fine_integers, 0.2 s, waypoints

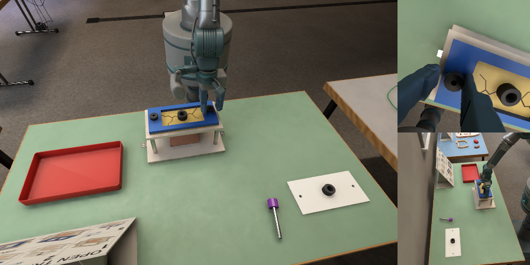R 519 -6 159, 0 0 -100, 17 -99 0, 38. Base. Camera 1069 -74 695, -64 5 -77, 7 100 1
51896,-570,15902,31295,2705,78,3808,0,0,0

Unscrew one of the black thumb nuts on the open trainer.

52019,-493,15887,31195,3729,65,8,-3,1,0
